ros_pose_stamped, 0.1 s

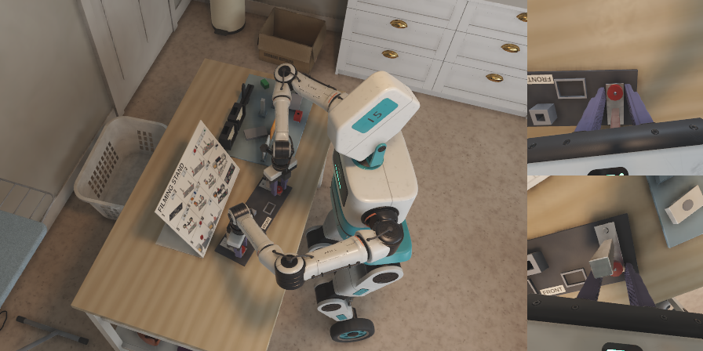R 310 -180 31, 0 0 -100, -83 -55 0, 39. L 479 69 32, 0 0 -100, 45 89 0, 39. Base. Camera 507 923 1780, -7 -56 -83, -100 10 2
right_pose: {position: {x: 0.3104, y: -0.1801, z: 0.0310}, orientation: {x: -0.881, y: 0.474, z: 0.000, w: 0.001}}
right_gripper: {position: 0.0388}
left_pose: {position: {x: 0.4786, y: 0.0685, z: 0.0319}, orientation: {x: -0.233, y: -0.973, z: 0.001, w: 0.000}}
left_gripper: {position: 0.0385}
base: {forward: 0.0000, left: 0.0000, turn_left: 0.000}

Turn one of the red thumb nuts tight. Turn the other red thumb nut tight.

right_pose: {position: {x: 0.3104, y: -0.1800, z: 0.0340}, orientation: {x: -0.880, y: 0.475, z: 0.000, w: 0.001}}
right_gripper: {position: 0.0398}
left_pose: {position: {x: 0.4786, y: 0.0685, z: 0.0344}, orientation: {x: -0.236, y: -0.972, z: 0.001, w: 0.000}}
left_gripper: {position: 0.0405}
base: {forward: -0.0002, left: 0.0000, turn_left: 0.000}
